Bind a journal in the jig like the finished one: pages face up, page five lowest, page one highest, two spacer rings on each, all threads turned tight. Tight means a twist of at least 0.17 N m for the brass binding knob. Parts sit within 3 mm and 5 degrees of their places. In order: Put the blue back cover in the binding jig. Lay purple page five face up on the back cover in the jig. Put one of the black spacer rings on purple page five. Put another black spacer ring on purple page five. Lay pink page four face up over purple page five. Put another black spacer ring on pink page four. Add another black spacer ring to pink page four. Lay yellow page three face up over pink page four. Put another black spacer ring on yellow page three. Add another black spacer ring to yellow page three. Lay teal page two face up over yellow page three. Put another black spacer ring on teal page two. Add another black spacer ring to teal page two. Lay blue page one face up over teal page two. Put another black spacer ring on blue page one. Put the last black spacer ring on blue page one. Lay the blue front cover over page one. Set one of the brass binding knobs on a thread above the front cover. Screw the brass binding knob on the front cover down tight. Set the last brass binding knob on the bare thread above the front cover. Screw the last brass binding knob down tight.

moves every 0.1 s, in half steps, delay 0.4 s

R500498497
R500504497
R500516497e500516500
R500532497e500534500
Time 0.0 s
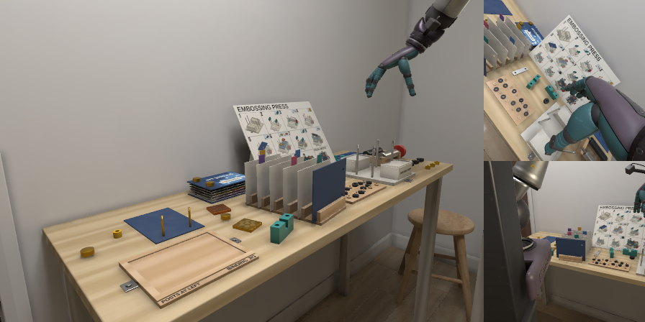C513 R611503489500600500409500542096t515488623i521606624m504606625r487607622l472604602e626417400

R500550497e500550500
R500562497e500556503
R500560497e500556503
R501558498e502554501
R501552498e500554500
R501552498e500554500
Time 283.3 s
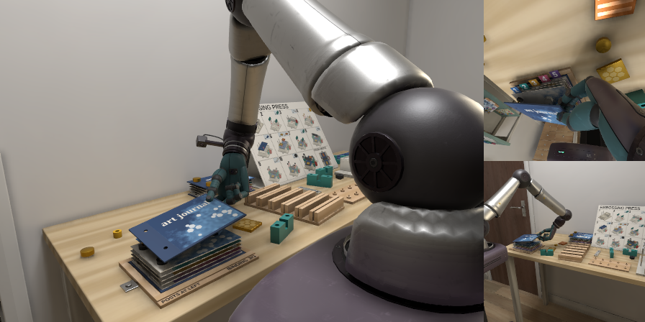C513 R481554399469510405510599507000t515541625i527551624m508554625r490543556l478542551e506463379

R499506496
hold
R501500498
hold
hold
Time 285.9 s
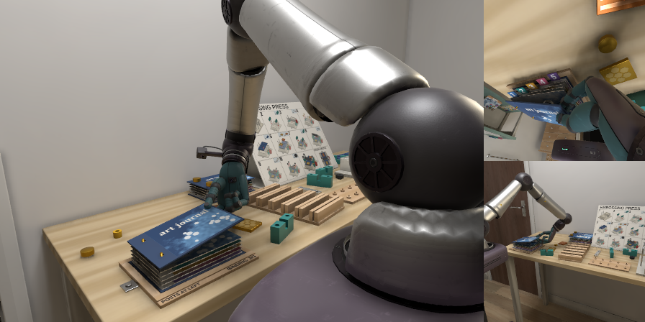C513 R481558398467505406515599500004t514538625i520557625m507557625r490543556l478542551e505467381

R501498498512498495500r500500502
R501498498523496493500m500503501r500500502
R499496497534494492500r500500502l500500501
R499496496541494490500m500503501r500500502
R499494496545494489500r500500502
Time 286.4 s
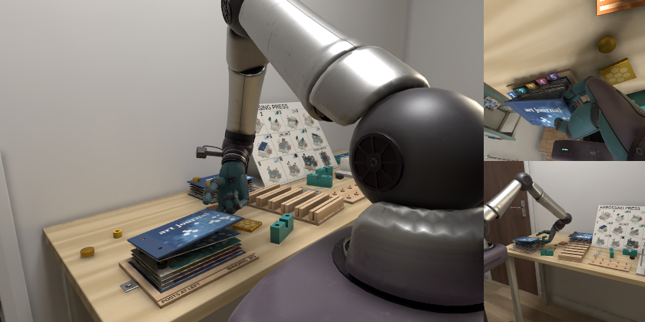C513 R481558398467507406515599502020t515529624i523565625m506564624r490541561l479539558e505467381

R501494496546494487500m500499500r500500502
R501494498548492488500i501500501m500498500
R499494497548492486500r500499501
R499494497548494486500
R499496496546494487500
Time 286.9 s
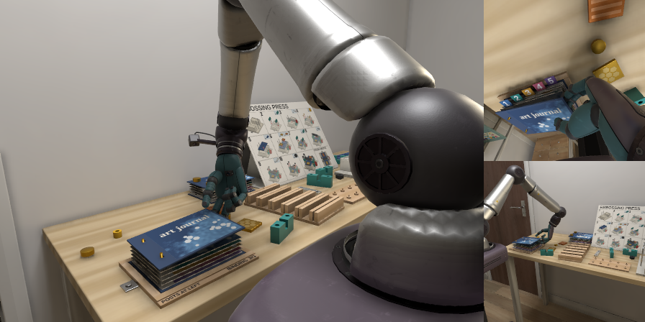C513 R480558398472533410522594527022t515529624i523565625m506567626r490541565l478539559e503458371

R499496496543494488500
R503496499536494490500
R510498507525496493500
R520492517514498496500
R526480523
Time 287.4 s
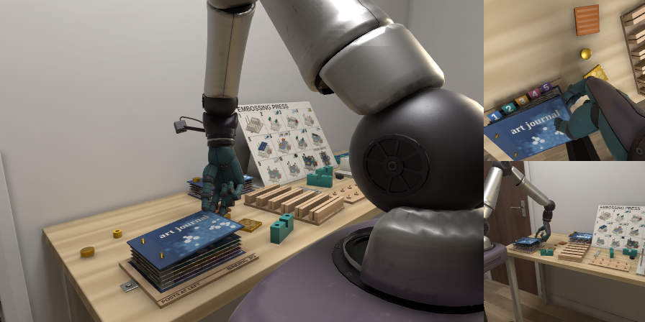C513 R481559398481564425528576558021t515529624i524565626m506565626r490540566l478539559e501447356

R531454522503500499500
R532422518
R531408514
R528410511
R519436506
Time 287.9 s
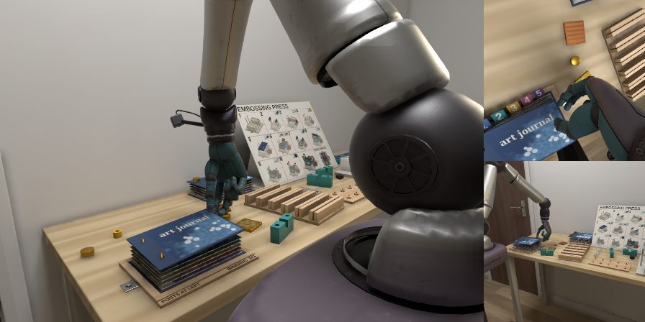C513 R483557401485575435530566569021t515529624i524565626m506565626r490540566l478539559e501443349

R511464504
hold
hold
hold
hold
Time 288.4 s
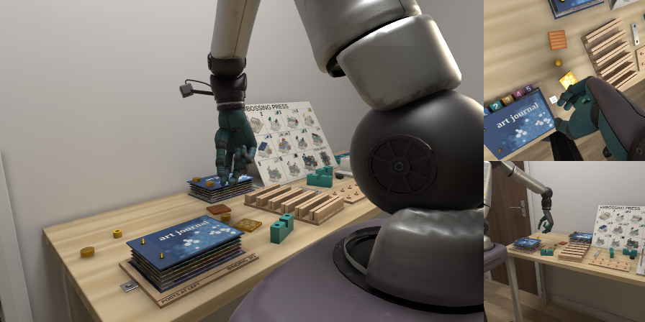C513 R489541404485575436530566569021t515529624i524565626m506565626r490540566l478539559e508438343

B495494500
B486483500
B477470500
B470461500
B465456500
B463454500
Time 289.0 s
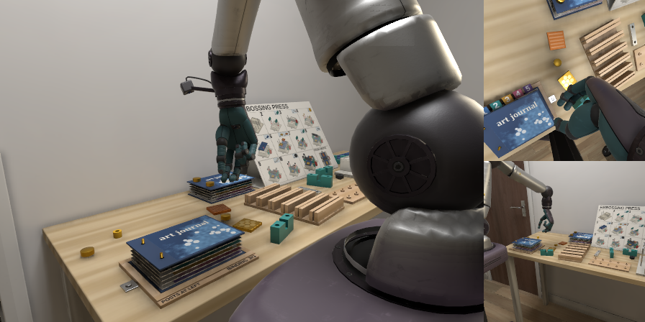C513 R489541404486575435530566569021t515529624i524565626m506565626r490540566l478539559e510438343

B465456500
B471462499
R498500499 B478472499
B487483500
hold
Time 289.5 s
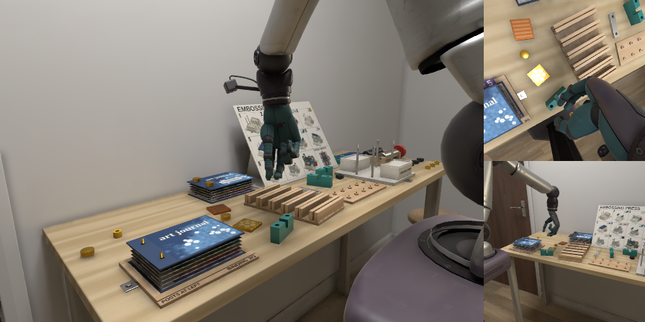C513 R516540406485575435530566569021t515529624i524565626m506565626r490540566l478539559e536438346

hold
hold
hold
hold
hold
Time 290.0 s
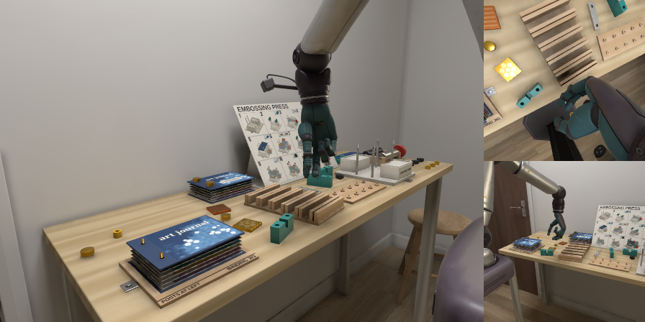C513 R533540408485575435530566569021t515529624i524565626m506565626r490540566l478539559e552438348

hold
hold
R503502499
R503512499e500514500
R503530499e500532500
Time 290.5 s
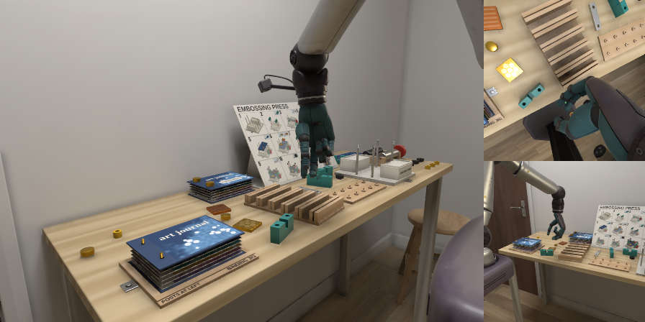C513 R532540408485575435530566569021t515529624i524565626m506565626r490540566l478539559e552438348

R501546498e500548500
R500550500e500554500
R500544500e500548500
R502530501e500532500
R503514499
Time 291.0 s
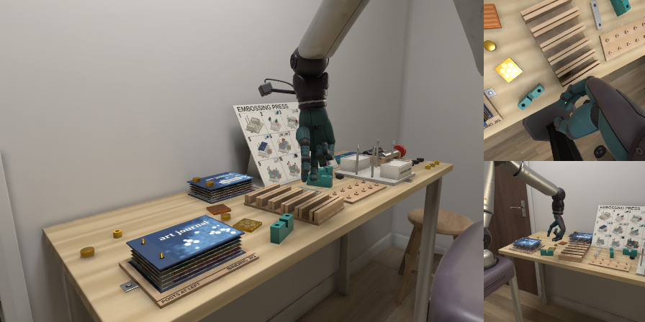C513 R532544408485575435530566569021t515529624i524565626m506565626r490540566l478539559e552440348

hold
R503500499
hold
hold
R491496503504494501500t500493501i500507500m500507500
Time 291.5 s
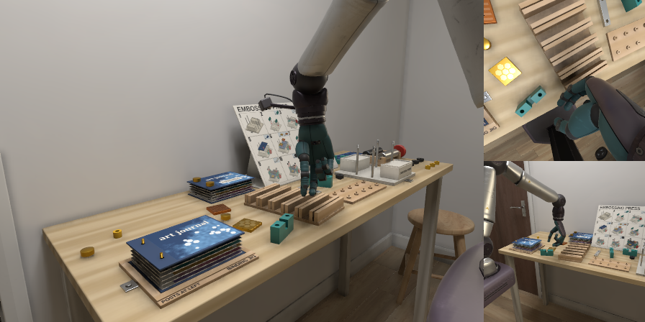C513 R532551408485575435530566569021t515529624i524565626m506565626r490540566l478539559e552448348

R479492508510486503500
R460496513515476507500t500494500
R447506517520468508500
R437516520523462507500
R434520524525460508500
R434520524525458508500
R434522524527458508500
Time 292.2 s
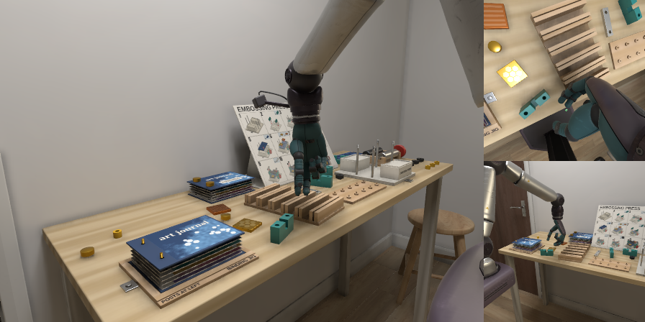C513 R528550410489578438522562575034t515522625i524571626m506572626r490540566l478539559e552448347

R435522522525458508500
R435522522525458506500
R435522520525458506500
R437522520524458505500
R439520521524456505500
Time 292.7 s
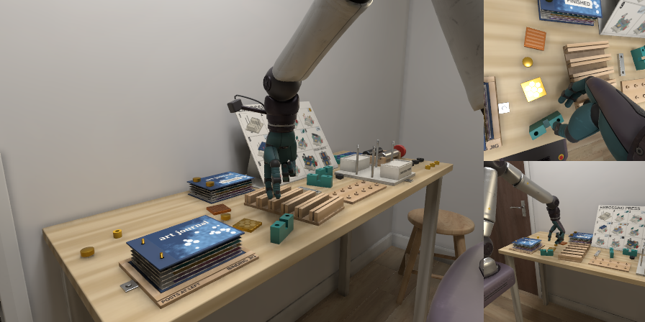C513 R514555416502588452494548587035t515522624i524572626m506572626r490540566l478539559e549449348

R444520520522456505500
R448518519521456506500
R451514516519454508500
R460510515516454509500
R465506512514454510500
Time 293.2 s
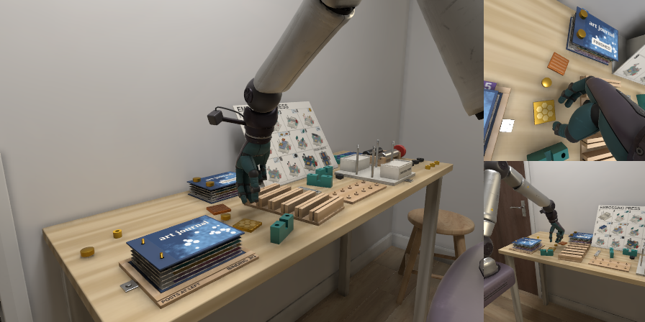C513 R501560421511595470465532588035t515522624i524572626m506572626r490540566l478539559e545452350

R476502509512454510500
R481500507508452509500
R488500505506452508500
R491498503504452508500
R495496503503452509500
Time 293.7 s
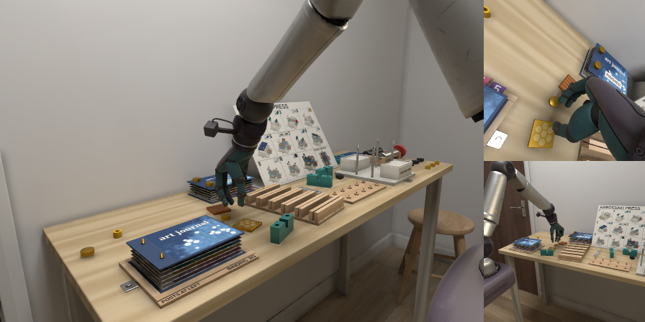C513 R492563425513598485436520574035t515522624i524572626m506572626r490540566l478539559e546454356

R497494503501450509500
R497492503501450509500
R497494501502452507500
R497494501501452509500
R498494499501452509500
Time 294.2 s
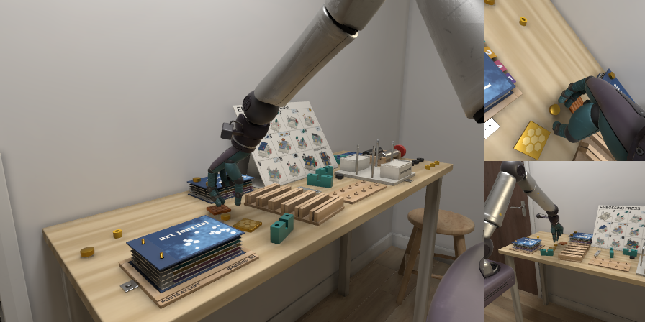C513 R489563426512599494413513548035t515522624i524572626m506572626r490540566l478539559e555456366

R499494502501452511500
R499496502501452511500
R499498502501452511500
R499502502499454510500
R500510500500464508500
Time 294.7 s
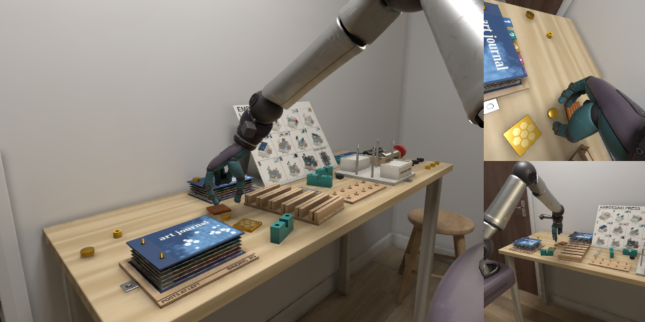C513 R488562427507600498401507515035t515522624i524572626m506572626r490540566l478539559e565460376

R500518500500476506500
R501518498
R501510498499494502500
hold
hold
